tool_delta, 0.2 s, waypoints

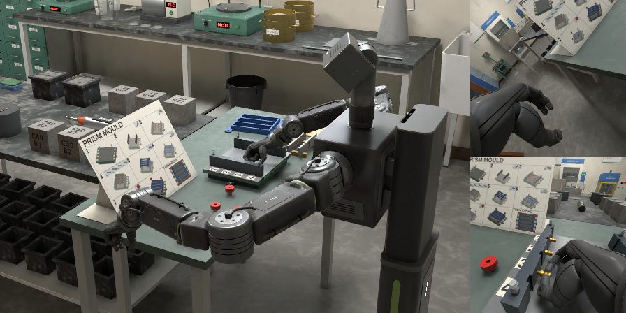R 48 962 2051, -33 80 -49, -83 0 56, 0, tips 15 29 91, 16 46 92, 6 37 53, -9 36 47, -19 35 43. L -295 917 1457, 0 100 0, 72 0 -69, 34, tips 13 -16 104, 20 -62 105, 6 -63 106, -9 -34 55, -18 -33 50. Base. Camera 1815, 0 41 91, 100 1 0

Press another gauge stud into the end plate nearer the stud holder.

R507499505500500500500t504522487i505481485m500500501r500499501l501500499 L499500500500500500499t500500500m500500500r500500500l500500500 B500500500
